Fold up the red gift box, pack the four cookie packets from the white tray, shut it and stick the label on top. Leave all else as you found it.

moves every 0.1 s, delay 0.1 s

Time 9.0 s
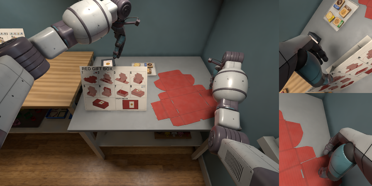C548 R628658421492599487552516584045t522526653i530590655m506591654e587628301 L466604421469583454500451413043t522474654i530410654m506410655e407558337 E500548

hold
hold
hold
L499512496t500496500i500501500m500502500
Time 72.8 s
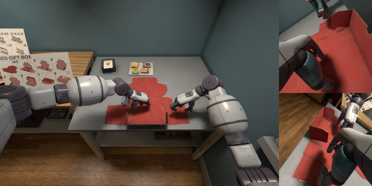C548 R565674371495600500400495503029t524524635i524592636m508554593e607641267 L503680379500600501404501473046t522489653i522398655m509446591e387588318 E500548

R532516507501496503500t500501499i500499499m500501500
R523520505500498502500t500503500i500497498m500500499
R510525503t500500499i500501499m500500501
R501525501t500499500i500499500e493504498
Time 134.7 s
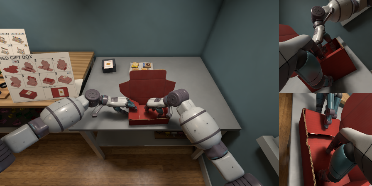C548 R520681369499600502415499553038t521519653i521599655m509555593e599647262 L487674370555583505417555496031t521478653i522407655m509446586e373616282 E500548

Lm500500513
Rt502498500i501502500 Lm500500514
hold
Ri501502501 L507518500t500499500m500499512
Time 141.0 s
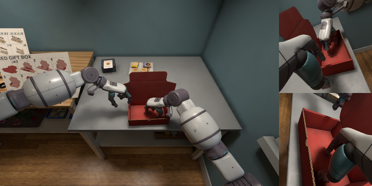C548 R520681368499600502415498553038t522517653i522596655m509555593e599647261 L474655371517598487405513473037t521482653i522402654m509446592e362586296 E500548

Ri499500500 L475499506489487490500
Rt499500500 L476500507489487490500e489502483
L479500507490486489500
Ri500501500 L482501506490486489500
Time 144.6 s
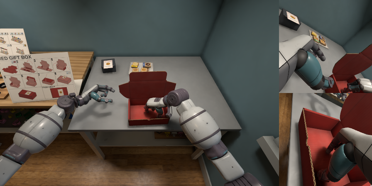C548 R520681368499600501415499553038t521518654i521598655m509555593e599647261 L455653385595530497497500400038t521482653i522402654m509446593e371629251 E500548

Le534528492
Le537527493
Rt500499500 Le540526495
Ri501504500 Le542525497
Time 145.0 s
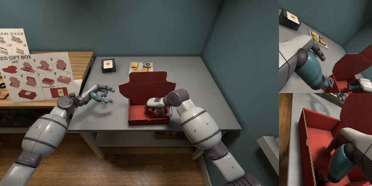C548 R520681368499600501415498553039t521518653i521599654m509555593e599647261 L455653385595530497497500400038t521482653i522402654m509446593e384640248 E500548

Le544523499
L501502500e546521501
Le534514502
Ri500503501
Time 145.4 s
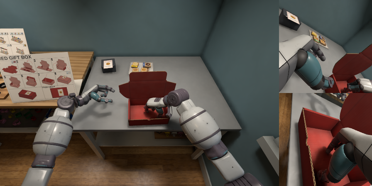C548 R520681368499600501415499553039t522518653i522599654m509555593e599647261 L455653385595530498497500400038t521482653i522402654m509446593e402650247 E500548

hold
hold
L516500499
Rt500500501 L533500498500501500500
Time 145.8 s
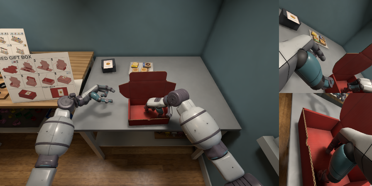C548 R520681368499600502415498553039t521517653i522598655m509555593e599647261 L456653385595530497497500400038t521482653i522402654m509446593e406651247 E500548

L538500496
Rt500501500 L530500493
Ri500503500 L517501479500498500500
L509502466500496500500
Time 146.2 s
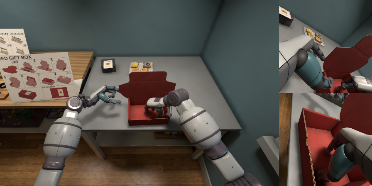C548 R520681368499600501415499553039t522518653i522599655m509555593e599647261 L469653382595530497496500400038t521482653i522402654m509446593e410653246 E500548

L509503462500494500500e510508452
Rt499501500i499503500 L517504467500493500500
L527503475500492499500i500504500
L535501483499491499500
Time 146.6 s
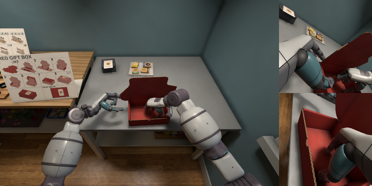C548 R520681368499600501415498553039t521517653i522598655m509555593e599647261 L474654369595531506506501400039t521482653i521399654m509446593e414656229 E500548

Rt500501500 L539498494499489500500i501505500e523506479
L539496504500487500500e518504489
L537495515500486500500i501505500e522505499
L535496522500486499500e533506506
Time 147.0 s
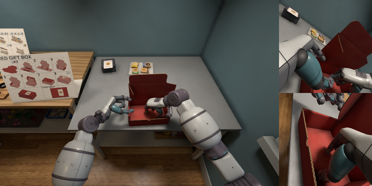C548 R520681368499600501415499553039t521517653i521598655m509555593e599647261 L488653367593530522523500403037t521482653i521403654m509446593e423658219 E500548

Rt501501500 L528499525500488500500e535506510
L521501524500490500500i500499500e531504511
L512502520500493500500e516502512
L506502515i500497501e503500512
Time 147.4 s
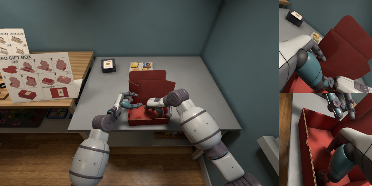C548 R520681368499600501415499553038t521518653i521599654m509555593e599647261 L498652377588530536538500407036t521482653i522406654m509446593e435660222 E500548

L501503509i500496501e497500508
Le498500504
Li500495500
Ri500501500 L499500499500501500500
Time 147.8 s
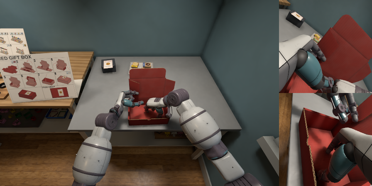C548 R520681368499600501415499553038t521518653i521599654m509555593e599647261 L499652380588530537539500408036t521482653i522404655m509446593e436660225 E500548

Rt500499500 L496499491500503500500i499495500e470496498
Ri501500500 L489499481500506500500e447491495
Ri501500501 L478501474500511500500e432485495
Ri501500501 L469501474500515500500e428480498
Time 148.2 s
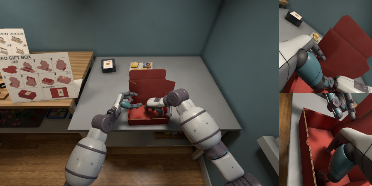C548 R520681368499600501415499553038t522518653i521599654m509555593e599647261 L496652374590530533534500406038t521482653i521401655m509446593e426659224 E500548

Ri501500501 L458501484500517500500e430477505
L453502494500516500500i500500499e434474513
Ri501500500 L465501500500510499500i500502499
Ri501499500 L484500501i500502500
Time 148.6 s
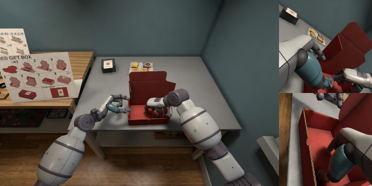C548 R520681368499600502415498553039t522518653i521599655m509555593e599647261 L480653367594531514514501401039t521482653i521400655m509446593e399651225 E500548

hold
L502500500500501500500
hold
hold
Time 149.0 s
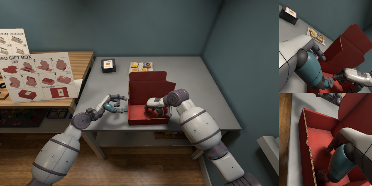C548 R520681368499600502415498553038t522518653i521599655m509555593e599647261 L478653367595530512512501401038t522482653i521402655m509446593e394648226 E500548

hold
Rt499499501
L500500500
L500499500
hold
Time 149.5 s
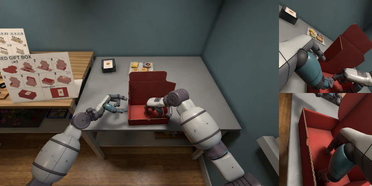C548 R520681368499600501415499553038t522518654i521599655m509555593e599647261 L478653367595530512512500401038t522482653i521402655m509446593e394648226 E500548

Ri500499500
hold
Rt499498500
Rt500498499
R501495499i501498500 L499499492500503503500
R502475499 L498497476499508509500
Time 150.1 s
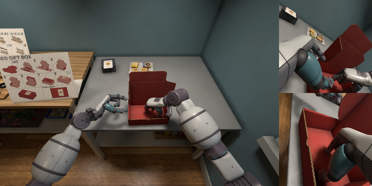C548 R520681368499600501415499553038t521518654i521598655m509555593e599647261 L478652367595530512512500401038t522482653i521402655m509446593e394648226 E500548

R501454500t500501500i500499500e503493514 L498495467500512513500
R501445501t500501500e503492518 L501495469501513515500
R508451499498501501500i499501500 L506498478502513515500
R524460499495503503500i500501500 L511499488503513515500
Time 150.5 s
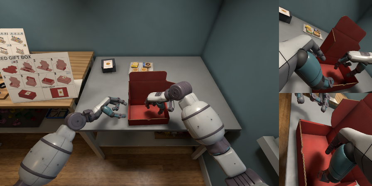C548 R520666368500600501415499553038t521517653i522597655m509555593e600645266 L478651356590544500499502400038t521482653i521402655m509446593e384642225 E500548

R540469499492505505500 L515499495504513515500
R552481498489506507500 L517499499504513515500
R557489500488506510500e522491491 L518499500504513515500
R558493505488505513500e518492493 L517499501505512515500
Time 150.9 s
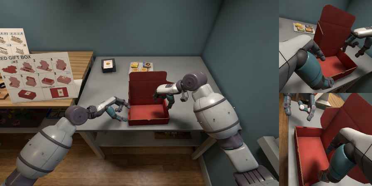C548 R534652367494600492419499558039t521517653i521598655m509555593e608640267 L483651351577562488481505402038t521482653i521402655m509446593e379638234 E500548

R552496511489503516500e512493499 L517500501505512515500
R544500518491501517500e506494507 L518501501505512515500
R536502522492499518500 L519500502505512515500
R531504524493499519500 L518500502505512515500
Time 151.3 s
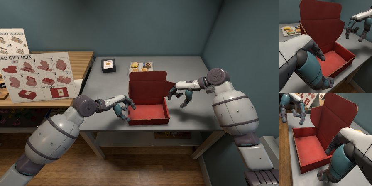C548 R554650371473594479422491562039t521517653i522598655m509555593e613638266 L489652352560578481463505407038t521482653i521402655m509446593e379636249 E500548

R526504523493502519500 L517500502505512515500
R521505520492505517500 L517500503505512514500
R516504516491507515500 L517501506506512514500
R512504513490510514500 L515502509508512513500
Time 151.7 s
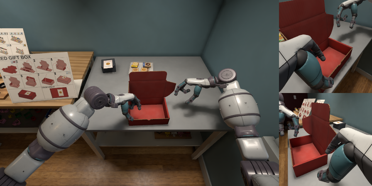C548 R564651380449581470428479566039t521517653i522598655m509555593e611636273 L496653352539590479447503415038t521482653i521402655m509446593e383634263 E500548

R509504511490512512500 L514503513509512513500
R506504508489513511500 L513503515510512512500
R503503507489513510500 L512504518511512512500
R502503505489513509500 L511507518511512511500
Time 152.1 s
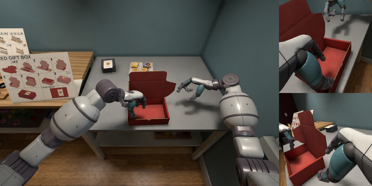C548 R567651385431565468443477579039t521518653i522598655m509555593e607637274 L501654358518597486433501425038t521482653i521402655m509446593e388632276 E500548

R502503505489514509500 L510515517510511510500
R501504505489514509500 L508527514508509508500
R500504505489514510500 L506539509505506506500
R501503504489514510500 L502545504
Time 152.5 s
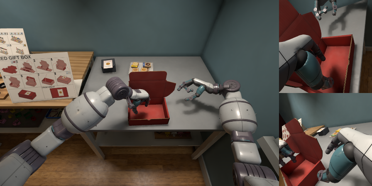C548 R568652387418550473461485591039t521518653i522598655m509555593e604641270 L504660365503600497423500437038t521482653i521402655m509446593e393630284 E500548

R501502504489514509500 L500543501
R500502504489514509500 L499537499501500499500
R500502503492511507500 L500527499
R501502501496506504500 L500520499
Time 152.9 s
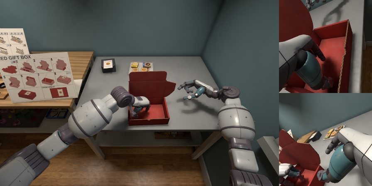C548 R568652390408535484481496598039t521518653i522598655m509555593e600645264 L504677366500600499421500439038t521482653i521402655m509446593e395634281 E500548

L500511500
hold
hold
hold
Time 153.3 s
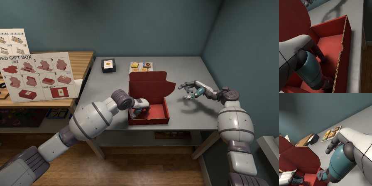C548 R568652391406531487486499599039t521518653i522598655m509555593e599646263 L505680367501600500421501439038t521483653i521403655m509446593e396634280 E500548

Li500498500
Lt500499501
hold
R500500502
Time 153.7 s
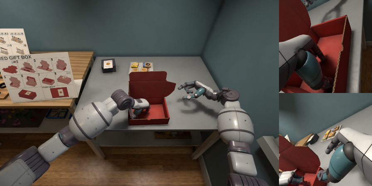C548 R568652390406531487486499599039t521518653i522598655m509555593e599646263 L505680367501600500421501439037t521482653i521402654m509446593e396634280 E500548

Li501498500
hold
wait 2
R483500500 Li500498501
R468501499 Lt499501500
